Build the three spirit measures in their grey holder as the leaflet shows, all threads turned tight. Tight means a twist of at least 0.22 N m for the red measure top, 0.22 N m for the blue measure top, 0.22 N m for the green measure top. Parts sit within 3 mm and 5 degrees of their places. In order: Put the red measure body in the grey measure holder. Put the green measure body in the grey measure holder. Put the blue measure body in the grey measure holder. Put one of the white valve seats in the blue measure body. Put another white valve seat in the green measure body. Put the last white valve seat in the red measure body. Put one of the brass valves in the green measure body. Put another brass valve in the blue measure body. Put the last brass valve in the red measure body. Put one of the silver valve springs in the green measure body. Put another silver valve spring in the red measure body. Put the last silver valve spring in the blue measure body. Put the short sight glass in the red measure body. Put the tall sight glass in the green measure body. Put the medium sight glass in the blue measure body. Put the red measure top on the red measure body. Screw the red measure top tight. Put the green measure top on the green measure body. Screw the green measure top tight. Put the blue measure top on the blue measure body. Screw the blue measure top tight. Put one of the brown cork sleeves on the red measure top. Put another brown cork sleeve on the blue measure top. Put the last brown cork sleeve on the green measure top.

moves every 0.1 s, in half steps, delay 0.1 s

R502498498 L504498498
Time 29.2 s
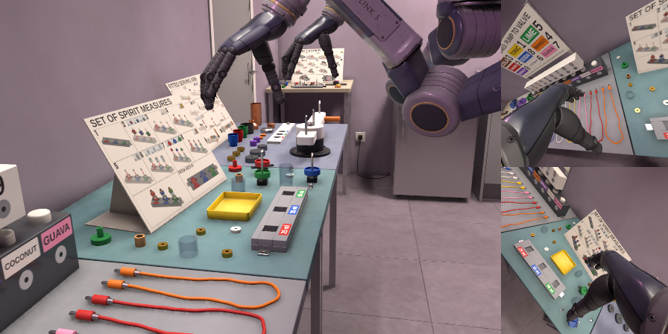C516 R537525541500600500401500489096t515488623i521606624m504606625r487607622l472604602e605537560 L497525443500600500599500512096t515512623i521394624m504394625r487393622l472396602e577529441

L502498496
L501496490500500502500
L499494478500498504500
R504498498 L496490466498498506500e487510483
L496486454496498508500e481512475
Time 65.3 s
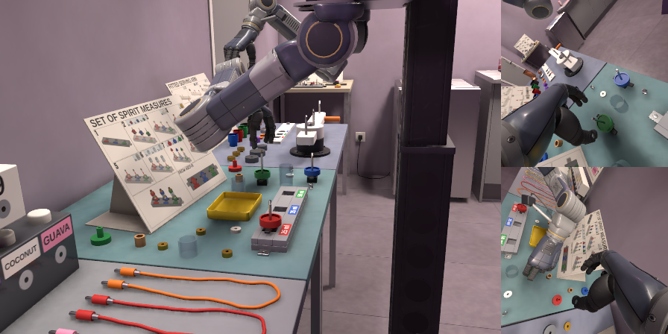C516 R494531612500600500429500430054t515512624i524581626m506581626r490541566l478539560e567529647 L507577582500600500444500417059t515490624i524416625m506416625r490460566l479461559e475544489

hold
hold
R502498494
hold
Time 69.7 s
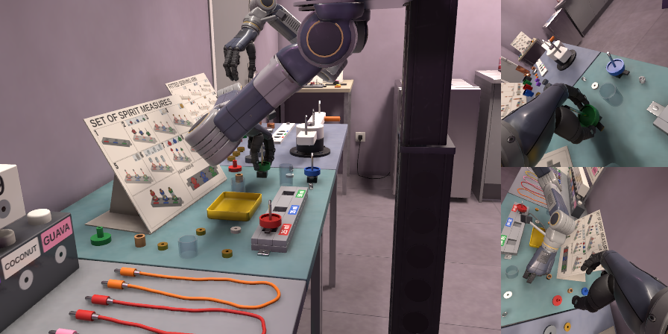C516 R494531611500600500429500430054t515512624i524581626m506581626r490541566l478539560e567529647 L506592582500600500444500417041t515482624i524426625m507426625r490460559l479460554e480551486

Ll500499498
hold
L500498496r499499499l500499499
L497492486
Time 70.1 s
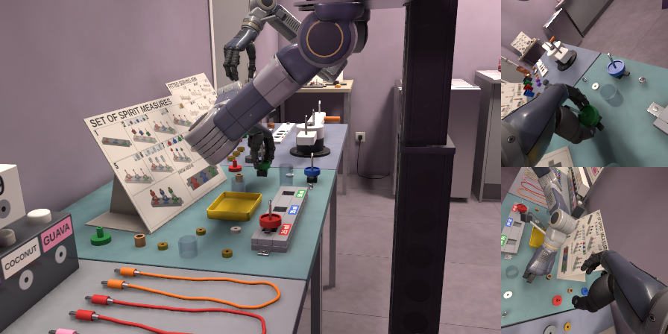C516 R494531611500600500429500430054t515512624i524581626m506581626r490541566l478539560e567529647 L506592582500600500444500417041t515482624i524426625m507426625r491459557l478459552e480550486

L495488474502502500500e493496478
L496488458502504500500r500499499l500500499
L499488444500506500500
L511488435500506500500
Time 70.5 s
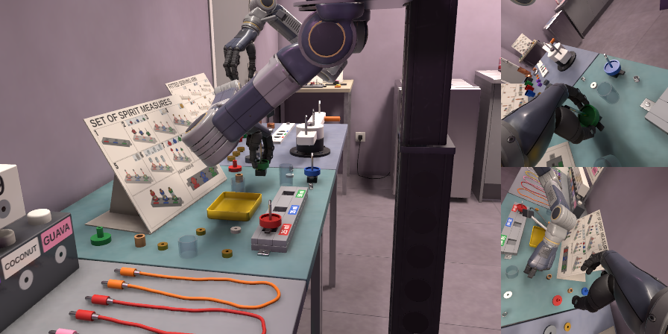C516 R494531611500600500429500430054t515512624i524581626m506581626r490541566l478539560e567529647 L505590577499600501443500418041t515482624i524426625m507426625r490458557l478458552e479550481

L522486429500506500500
L534486422498504498500
L544486420498502498500e519510435
L548490421498504500500
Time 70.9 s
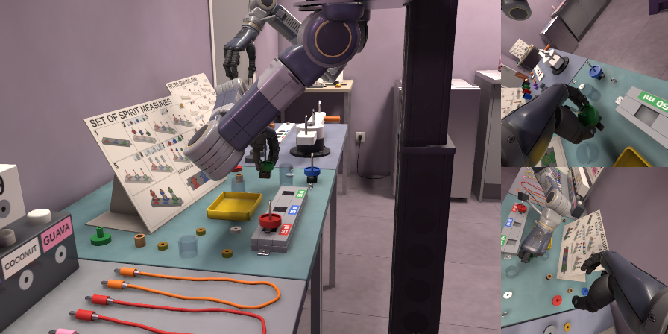C516 R494531611500600500429500430054t515512624i524581626m506581626r490541566l478539560e567529647 L511587559500600501440501420041t515482624i524426625m507426625r490458556l478459551e483554463

L546494426498504500500
L541500436498504500500
L534506450498504500500
L522512467500504500500
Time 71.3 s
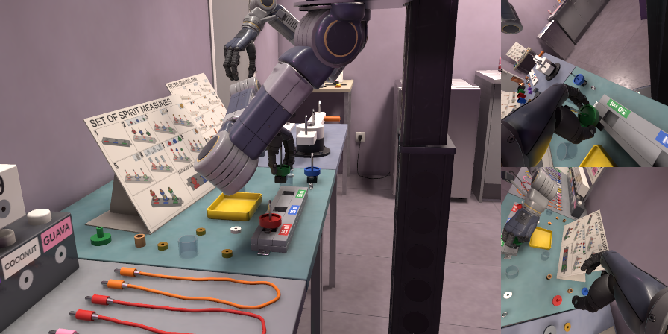C516 R494531611500600500429500430054t515512624i524581626m506581626r490541566l478539560e567529647 L520586544500600500438500422041t515482624i524426625m507426625r490458556l478459551e490556452

L513516479500504498500
L507516490
L504512496
L500508498
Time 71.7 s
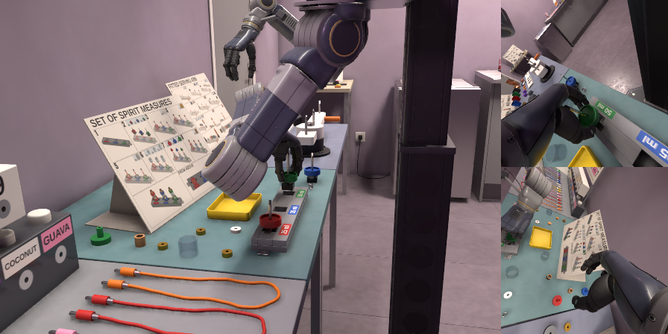C516 R494531611500600500429500430054t515512624i524581626m506581626r490541566l478539560e567529647 L522589541500600500436501423041t515482624i524426625m507426625r490458556l478459551e492557449

L500506498
hold
hold
hold
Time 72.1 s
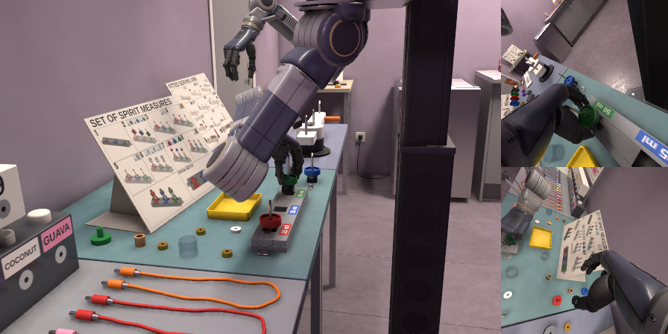C516 R494531611500600500429500430054t515512624i524581626m506581626r490541566l478539560e567529647 L522591541500600500436500423041t515482624i524426625m507426625r490458556l478459551e492557448

L502500498
L504502498500498500500
L504504498
L502504498
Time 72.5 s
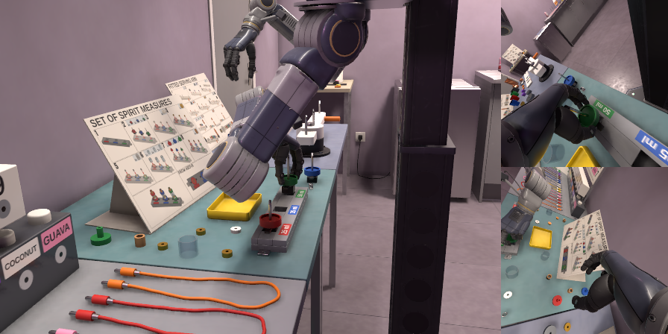C516 R494531611500600500429500430054t515512624i524581626m506581626r490541566l478539560e567529647 L522591540500600500436500423041t515482624i524426625m507426625r490458556l478459551e492557448

L502504498
L502504498
L502504498
L502504498
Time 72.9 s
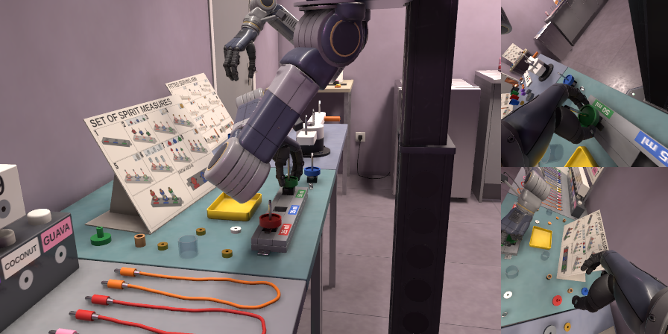C516 R494531611500600500429500430054t515512624i524581626m506581626r490541566l478539560e567529647 L522592541501600500437500423041t515482624i524426625m507426625r490458556l478459551e493557448

L502506498
L502508498
L502510498
L500510498
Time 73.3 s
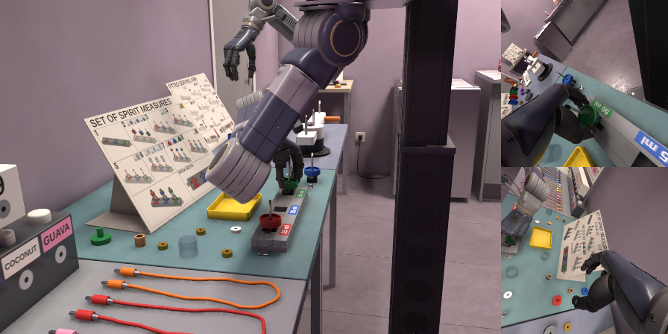C516 R494531611500600500429500430054t515512624i524581626m506581626r490541566l478539560e567529647 L522594541501600500437500423041t515482624i524426625m507426625r490458556l478459551e493558448

L500506498
L502504498
hold
Lt501490499i499505499m500505499
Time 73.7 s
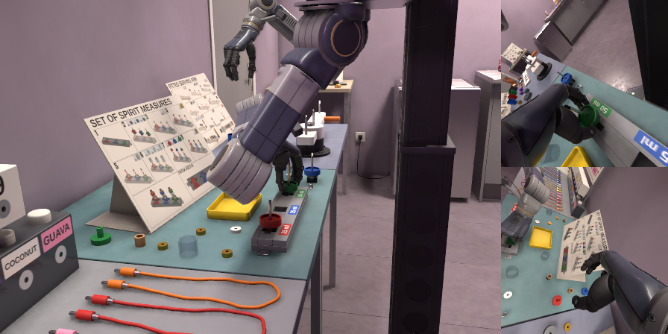C516 R494531611500600500429500430054t515512624i524581626m506581626r490541566l478539560e567529647 L522596541501600500437500423041t515482624i524426625m507426625r490458556l478459551e494558447

L502500498t500499500i500501500m500501500
Lt500501500i500499500m500499500
Lt500502500i500497500m500497500
Lt500503500i500496500m500496500
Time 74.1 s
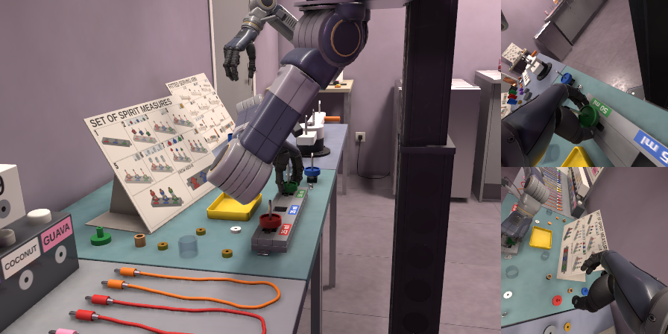C516 R494531611500600500429500430054t515512624i524581626m506581626r490541566l478539560e567529647 L522596541501600500437500423043t515484625i524425625m507425625r490458556l478459551e494558447

Lt500505500i500494500m500494500r500501502l500501501
Lt500504500r500501504l500501504
Lt500502500l500501503
Lr500501507l501501505
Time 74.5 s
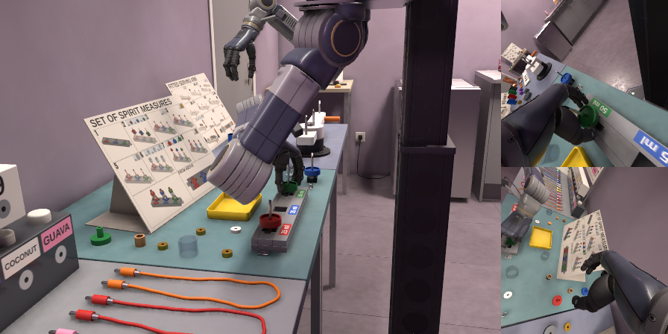C516 R494531611500600500429500430054t515512624i524581626m506581626r490541566l478539560e567529647 L522596541501600500437500423054t515488625i524419625m507419625r490459559l478460553e494558447

Lt500499500r500501505
Lr500501504l500500503
Lr500500502l500500502
Lr500500502l500500502
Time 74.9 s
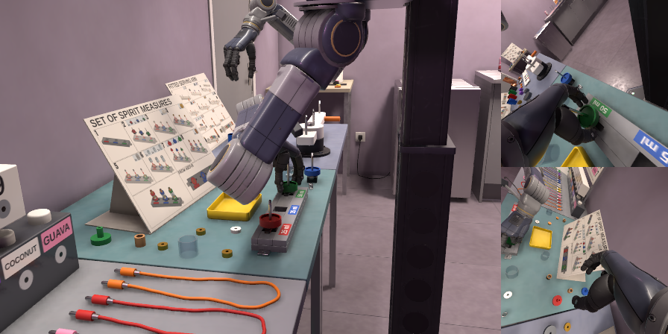C516 R494531611500600500429500430054t515512624i524581626m506581626r490541566l478539560e567529647 L522596541501600500437500423054t515488625i524418625m507418625r490460564l478460557e494558447

hold
hold
L502482498500500502500
L502462498l501501501
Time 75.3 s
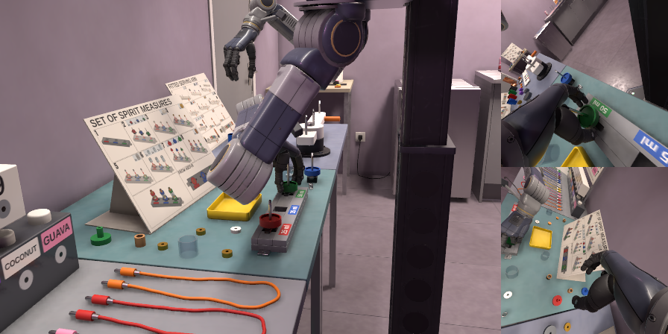C516 R494531611500600500429500430054t515512624i524581626m506581626r490541566l478539560e567529647 L522596541501600500437500423054t515488625i524418625m507418625r490460566l478460559e494558447

L502446498
L502436498
L502434498
L502440500t500503500i500497500m500497500
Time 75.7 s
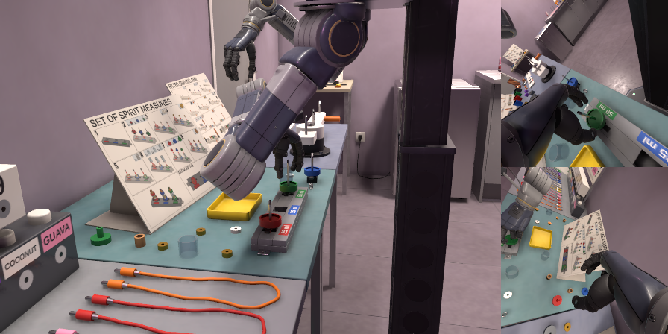C516 R494531611500600500429500430054t515512624i524581626m506581626r490541566l478539560e567529647 L522583541500600500437500423054t515488625i524418625m507418625r490460566l479461560e489556451

L504452506500506500500
L509464516500512500500
L516478531500518500500
L525488549500522500500
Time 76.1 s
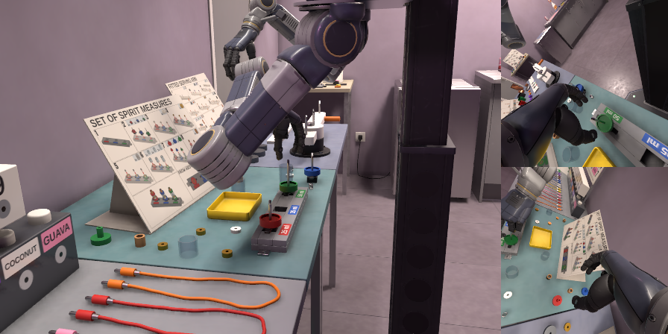C516 R494531611500600500429500430054t515512624i524581626m506581626r490541566l478539560e567529647 L523573542500600500433500426059t515490625i524416625m507416625r490460566l479461560e484553458

L535494566500524500500
L542498576500524500500e475474607
L544504580502520500500e487474603
L546508582502516500500
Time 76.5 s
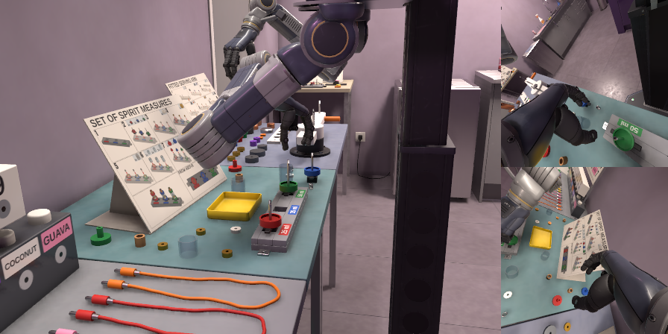C516 R494531611500600500429500430054t515512624i524581626m506581626r490541566l478539560e567529647 L530572557500600499421499439059t515490625i524416625m507416625r490460566l479461560e477548479

L544512580502512500500
L540514576502510500500
L533518566502510500500
L527520553502510500500
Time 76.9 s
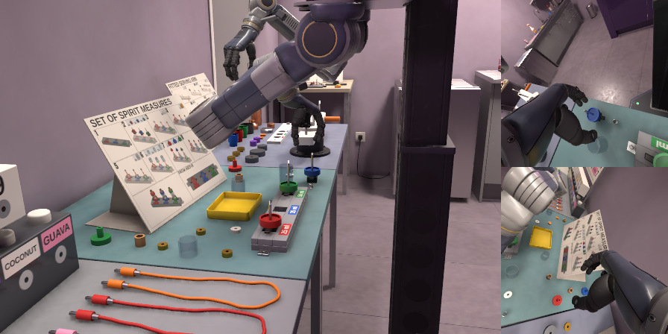C516 R494531611500600500429500430054t515512624i524581626m506581626r490541566l478539560e567529647 L540574575500600499415499448059t515490625i524416625m507416625r490460566l479461560e480544500

L518522533502508500500
L511524515502506500500
L504518504
L502510498
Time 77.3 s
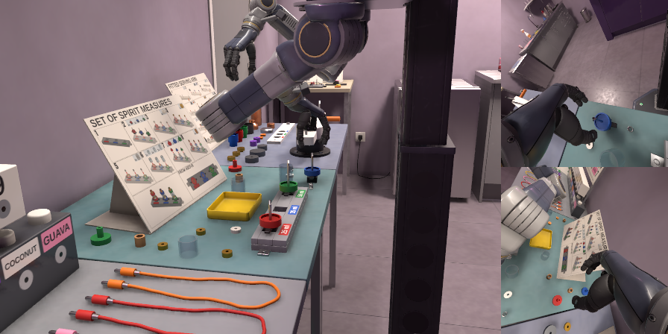C516 R494531611500600500429500430054t515512624i524581626m506581626r490541566l478539560e567529647 L544580584500600499411500454059t515490625i524416625m507416625r490460566l479461560e484544508

hold
hold
L500500498
hold
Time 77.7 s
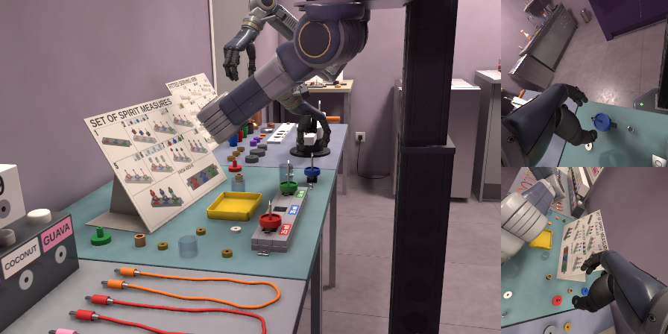C516 R494531611500600500429500430054t515512624i524581626m506581626r490541566l478539560e567529647 L544581584500600500411500454059t515490625i524416625m507416625r490460566l479461560e484545508

hold
hold
hold
L502506496
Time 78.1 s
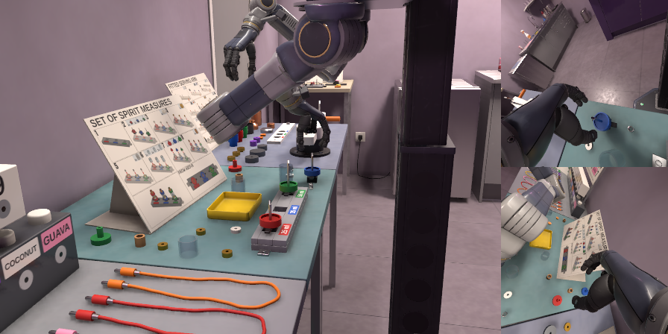C516 R494531611500600500429500430054t515512624i524581626m506581626r490541566l478539560e567529647 L544581584500600500411500454059t515490625i524416625m507416625r490460566l479461560e484545508

L502514496e498502496
L500524496e500504494
L500530498
L502538498
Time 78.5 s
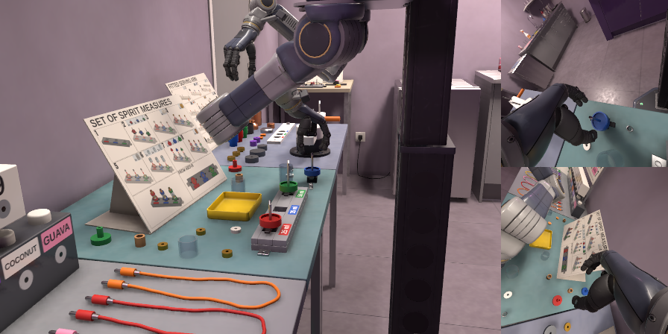C516 R494531611500600500429500430054t515512624i524581626m506581626r490541566l478539560e567529647 L544585583500600500411500454059t515490625i524416625m507416625r490460566l479461560e484546507

L502542498
L502540498
L502540496
L502532498
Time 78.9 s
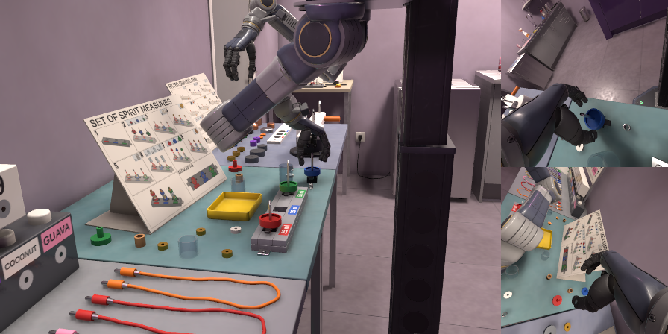C516 R494531611500600500429500430054t515512624i524581626m506581626r490541566l478539560e567529647 L544594584500600500411500454059t515490625i524416625m507416625r490460566l479461560e487550505

L500522498
L502512498
L502508498
hold
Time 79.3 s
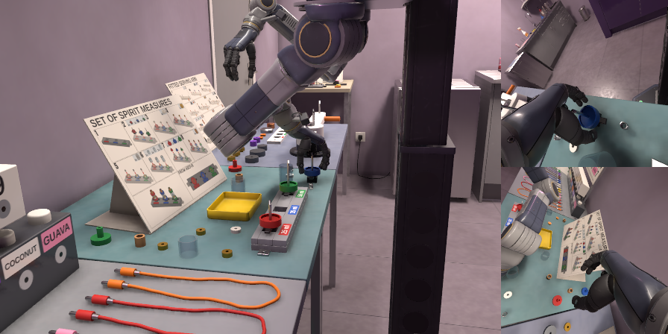C516 R494531611500600500429500430054t515512624i524581626m506581626r490541566l478539560e567529647 L544598584500600500411500454059t515490625i524416625m507416625r490460566l479461560e488552504

hold
Lt500496500i500504500m500504500
Lt500495500i500505500m500505500
Li500505500m500505500
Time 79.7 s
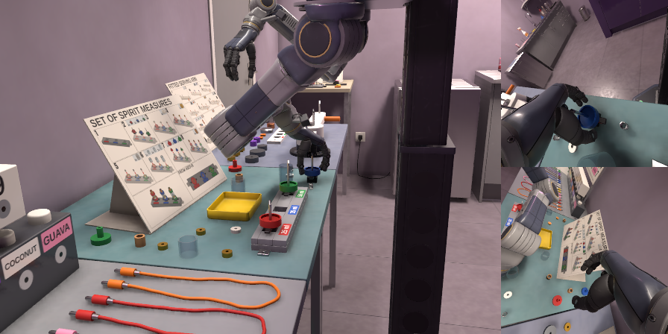C516 R494531611500600500429500430054t515512624i524581626m506581626r490541566l478539560e567529647 L544599584500600500411500454059t515490625i524416625m507416625r490460566l479461560e488552504

Lt500496500i500505500m500505500
Lt500496500i500505500m500505500
Li500505500m500505500
Lt500496500i500505500m500505500
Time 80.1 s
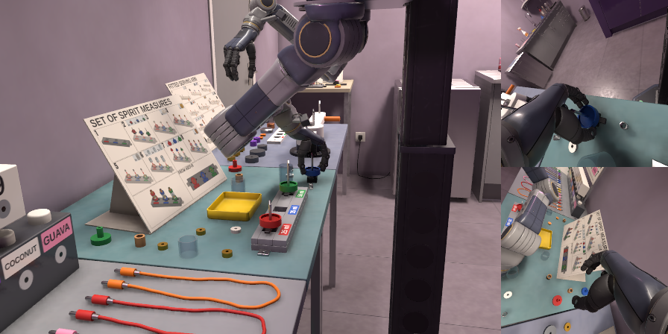C516 R494531611500600500429500430054t515512624i524581626m506581626r490541566l478539560e567529647 L544599584500600500411500454045t515484625i524424625m507424625r490460566l479461560e488552504

Lt500501500i500505500m500501500
Lt501494499i499502499m500502499l500500499
Lt501486498i499504499m499505498r500500497l500500498
Lt502480496i499506498m499508497l501500497
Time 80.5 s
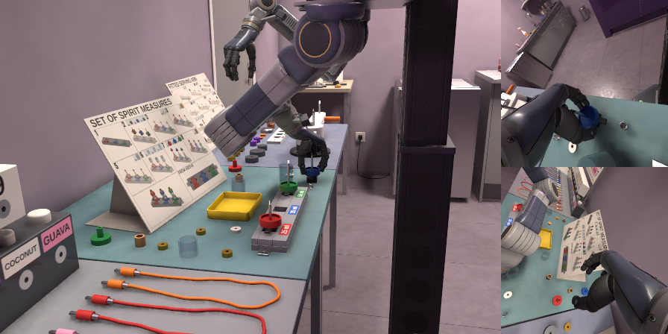C516 R494531611500600500429500430054t515512624i524581626m506581626r490541566l478539560e567529647 L544599584500600500411500454044t515485625i524426626m507425625r490460566l479461560e488552504

L502494496t501482497i499508499r500500497
L502486496t501482497i499510499m500509498r500500497l501499497
L500478498t500483497r500500497
L502472498r500500497l500500498
